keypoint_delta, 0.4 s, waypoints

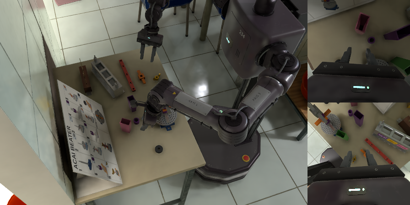R -28 1057 978, -15 89 -42, -94 1 35, 42. L -40 1157 677, -32 95 3, 8 0 100, 44. Base. Camera 1240, 0 83 56, 100 0 0

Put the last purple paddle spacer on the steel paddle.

R486499554478502503489502526 L458514562505505490521505490 B500500500
